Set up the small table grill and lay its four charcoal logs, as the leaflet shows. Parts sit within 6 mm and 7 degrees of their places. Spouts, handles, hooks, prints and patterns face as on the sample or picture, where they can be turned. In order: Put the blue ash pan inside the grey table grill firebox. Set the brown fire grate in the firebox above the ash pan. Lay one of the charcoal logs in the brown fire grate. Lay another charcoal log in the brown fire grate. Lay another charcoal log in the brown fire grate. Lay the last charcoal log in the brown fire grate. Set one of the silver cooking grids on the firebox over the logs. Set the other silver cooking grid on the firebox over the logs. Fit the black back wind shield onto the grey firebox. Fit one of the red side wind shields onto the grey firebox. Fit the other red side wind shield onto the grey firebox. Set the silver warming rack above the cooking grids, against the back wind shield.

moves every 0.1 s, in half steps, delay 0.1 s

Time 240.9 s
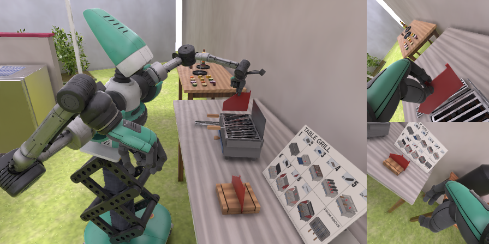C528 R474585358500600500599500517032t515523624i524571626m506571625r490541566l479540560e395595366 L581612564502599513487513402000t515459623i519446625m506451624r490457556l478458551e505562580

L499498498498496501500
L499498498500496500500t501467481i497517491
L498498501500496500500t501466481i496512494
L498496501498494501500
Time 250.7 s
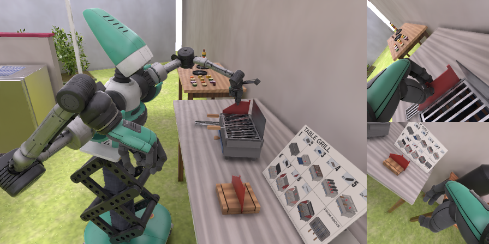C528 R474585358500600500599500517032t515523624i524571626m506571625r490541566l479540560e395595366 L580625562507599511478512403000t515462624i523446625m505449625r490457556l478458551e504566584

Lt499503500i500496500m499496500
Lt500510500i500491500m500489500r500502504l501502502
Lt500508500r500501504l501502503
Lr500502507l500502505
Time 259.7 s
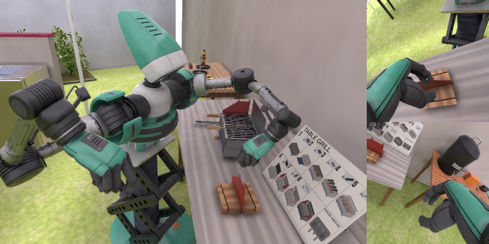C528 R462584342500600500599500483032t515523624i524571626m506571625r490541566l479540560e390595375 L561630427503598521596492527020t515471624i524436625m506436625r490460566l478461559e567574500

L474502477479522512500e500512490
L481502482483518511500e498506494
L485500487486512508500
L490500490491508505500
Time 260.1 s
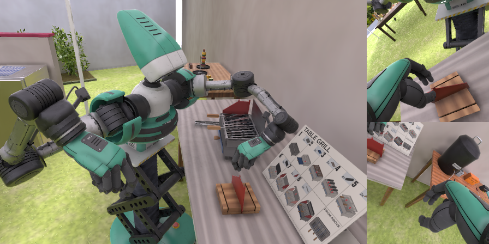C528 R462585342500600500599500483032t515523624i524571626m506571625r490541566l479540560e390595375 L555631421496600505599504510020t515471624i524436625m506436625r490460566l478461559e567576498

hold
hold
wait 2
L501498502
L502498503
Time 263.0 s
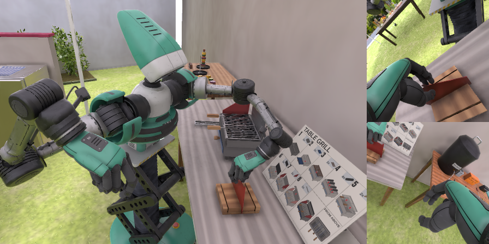C528 R462585342500600500599500483032t515523624i524571626m506571625r490541566l479540560e390595375 L553645421494600500600506506011t515467624i524441625m506440625r490460566l478461559e568585499

Lt500496500i500506500m500504500
Lt500496500i500505500m500504500
Lt500496500m500505500
Lt500501500i499502499m500505500
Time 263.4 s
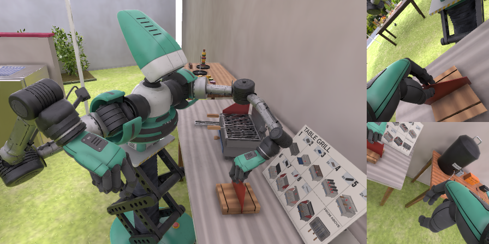C528 R462585342500600500599500483032t515523624i524571626m506571625r490541566l479540560e390595375 L553645421494600500600506506001t515462624i524447626m506445625r490460566l478461559e568585499

Lt501487495i497508497m499505497r500500499l501500499
Lt503473487i496514493m499510493r500500497l501500497
Lt505462479i495519491m499514490
L500496500t505465480m499514491r500500497
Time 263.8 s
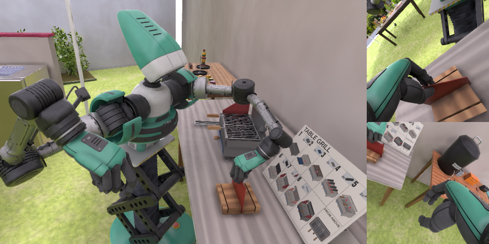C528 R462585342500600500599500483032t515523624i524571626m506571625r490541566l479540560e390595375 L553646421494600500600506506000t515461624i524449625m506449624r490460565l479461558e568585499

L500494500t505465481r500500497l501500498
L500486500i495520490l501499498
L498476501r500500497l501499498
L497466500r500500497l500500498
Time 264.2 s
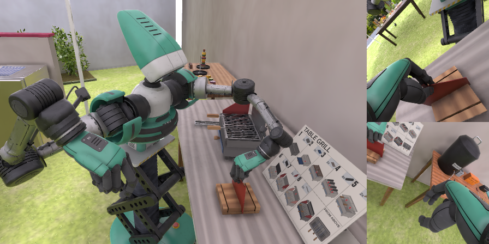C528 R462585342500600500599500483032t515523624i524571626m506571625r490541566l479540560e390595375 L554644421494600500600506506000t515459623i523449626m505449624r490460561l479461555e568585499

L497458500
L498456501r500499497l500500498e498478501
L498458501e497474502
L497470500
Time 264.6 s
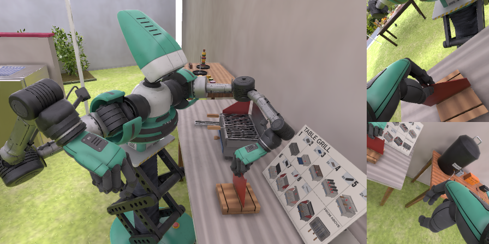C528 R462585342500600500599500483032t515523624i524571626m506571625r490541566l479540560e390595375 L553636421494600500600506506000t515459623i523449626m505449624r490460558l479460553e568581499

L499480498t505466481r500499499l500499499
hold
L500496500
Lr499499499l500499499
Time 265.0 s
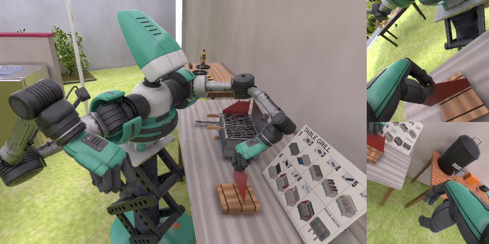C528 R462585342500600500599500483032t515523624i524571626m506571625r490541566l479540560e390595375 L553632420494600500600506506000t515459623i523449626m505449624r490458557l479459552e568579499

hold
hold
L501492502
L501484502
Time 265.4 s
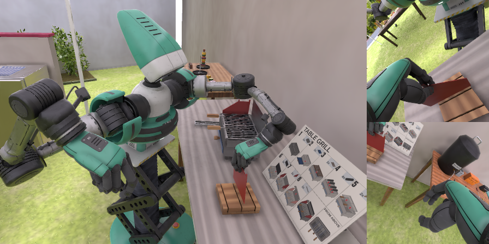C528 R462585342500600500599500483032t515523624i524571626m506571625r490541566l479540560e390595375 L553632421494600500600506506000t514459623i523449626m505449624r490458556l478458551e568579499

L498470501
L498456501
L498438501
L498426501e492466496
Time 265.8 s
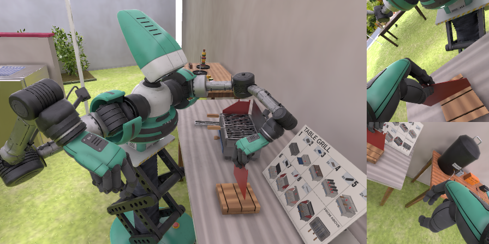C528 R462585342500600500599500483032t515523624i524571626m506571625r490541566l479540560e390595375 L553626421494600500600506506000t514459623i523449626m505449624r490458556l478458551e567577500

L497422500e489462499
L500422500e489470493
L500434500e492478496
L500448500e491480495
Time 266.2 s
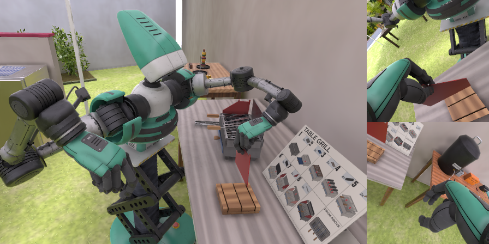C528 R462585342500600500599500483032t515523624i524571626m506571625r490541566l479540560e390595375 L553610421494600500600506506000t514459623i523449626m505449624r490458556l478458551e566570499

L498468501e494486495
L500478500e494488499
hold
hold
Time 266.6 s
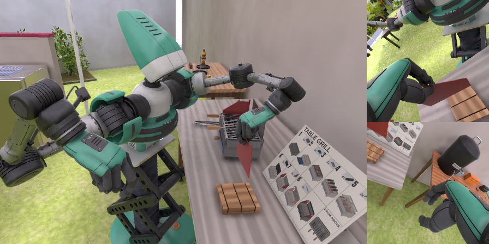C528 R462584342500600500599500483032t515523624i524571626m506571625r490541566l479540560e390595375 L553602421494600500600506506000t514459623i523449626m505449624r490458556l478458551e564567498

hold
L500498500
B500500505
B500500513
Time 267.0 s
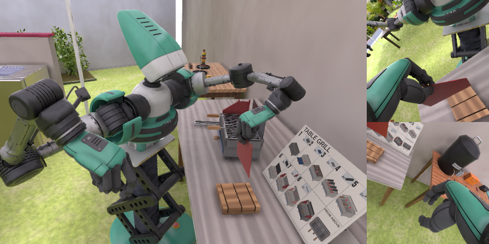C528 R462585342500600500599500483032t515523624i524571626m506571625r490541566l479540560e390595375 L553602421494600500600506506000t514459623i523449626m505449624r490458556l478458551e564567498

B501500523
B501500532
Lt504466481m500513492r500499500 B501500540
B501500548
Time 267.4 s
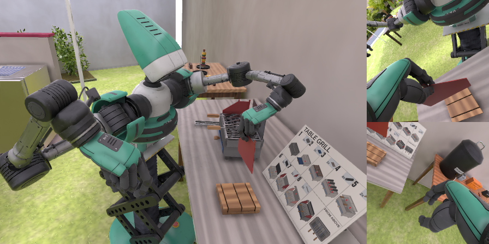C528 R471585342500600500599500489032t515523624i524571626m506571625r490541566l479540560e397595371 L557602427494600500599506512000t514459623i523449626m505449624r490458556l478458551e563566504

B502500556
B502500563
B502501568
B502501573
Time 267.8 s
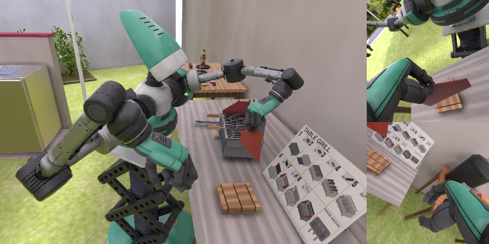C528 R495585346500600500600500506032t515523624i524571626m506571625r490541566l479540560e417595362 L566602443494600499596506528000t514459623i523449626m505448624r490457556l478458551e559566521

L500498503 B502500577
B502500579
B502501581
B502501582
